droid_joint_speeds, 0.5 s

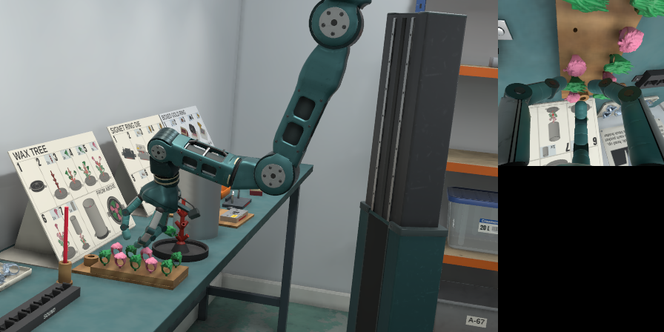R joints 25 11 94 -23 -101 -64, 454 -188 79, 43 4 -90, 70 61 36, 33, tips 0 -31 152, 17 10 152, -21 12 152. Torso joints 826. Base. Camera 567 1388 570, -22 -96 -19, -97 21 8

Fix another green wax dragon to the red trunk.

[-0.03, 0.04, -0.21, 0.01, 0.14, 0.09, 0.78, 0.000, 0.000, 0.000, 0.000, 0.000, 0.000, 0.000, 0.000, 0.000, 0.000, 0.000, 0.000, 0.000]
